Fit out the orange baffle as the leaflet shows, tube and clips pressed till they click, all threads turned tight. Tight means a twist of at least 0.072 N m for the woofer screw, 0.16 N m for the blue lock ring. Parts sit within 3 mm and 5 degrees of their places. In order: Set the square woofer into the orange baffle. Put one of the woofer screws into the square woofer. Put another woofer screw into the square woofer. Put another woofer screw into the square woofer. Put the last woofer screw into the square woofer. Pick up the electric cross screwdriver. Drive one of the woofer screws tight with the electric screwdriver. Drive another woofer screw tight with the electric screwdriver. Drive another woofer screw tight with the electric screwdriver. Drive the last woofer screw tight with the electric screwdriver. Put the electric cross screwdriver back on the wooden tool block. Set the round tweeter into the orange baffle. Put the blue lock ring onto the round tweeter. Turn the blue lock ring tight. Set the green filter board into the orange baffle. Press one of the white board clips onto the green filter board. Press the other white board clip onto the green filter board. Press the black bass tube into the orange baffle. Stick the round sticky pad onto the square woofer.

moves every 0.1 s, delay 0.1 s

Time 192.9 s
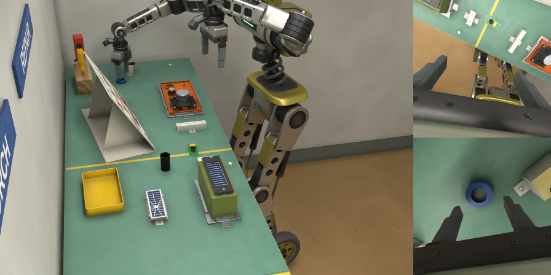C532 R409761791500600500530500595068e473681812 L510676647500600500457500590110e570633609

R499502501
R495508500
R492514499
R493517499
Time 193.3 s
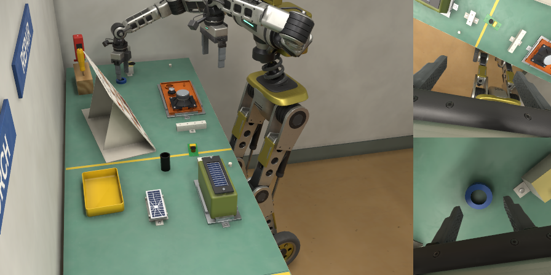C532 R408762791500600500530500595068e472682811 L510676647500600500457500590110e570633609

R496516500
R499509501
hold
R500500500
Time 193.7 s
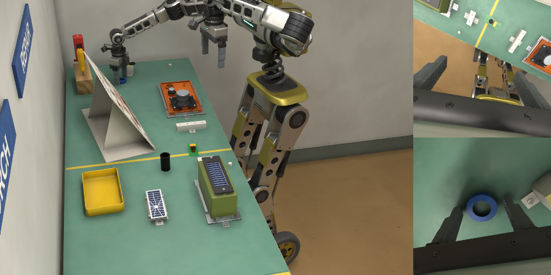C532 R406768791500600500530500595068e470686806 L510676647500600500457500590110e570633609

R500500500500500500460
R500500500500500500460
R500500499500500500460
R500500500500500500490
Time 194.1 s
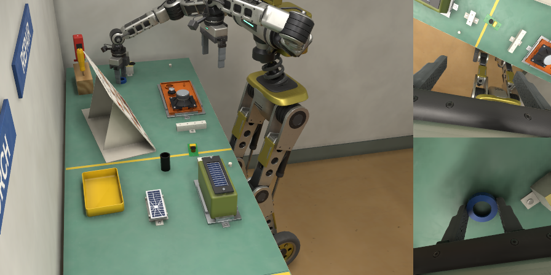C532 R406768791500600500530500595047e470686806 L510676647500600500457500590110e570633609

R500500500500500500490
R500500500500500500490
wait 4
R502492499500498500500
R507483496500496500500
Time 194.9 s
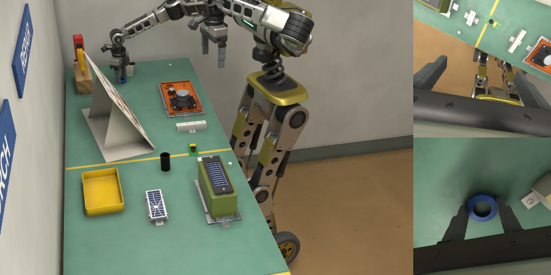C532 R406767791500600500529500596046e471685807 L510676647500600500457500590110e570633609

R519480490500491500500
R532482482500486500500
R541484476500484500500
R546487473500482499500
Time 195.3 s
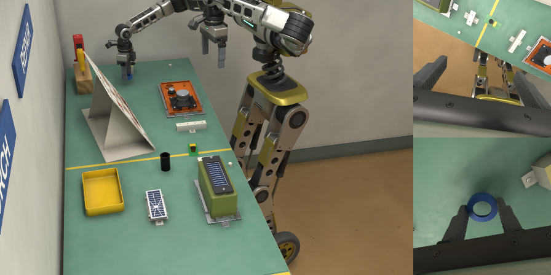C532 R416760785499600500514500599046e475680815 L510676647500600500457500590110e570633609

R548490472500481499500
R549491473500482499500
R549492472500482499500
R548494472499481499500
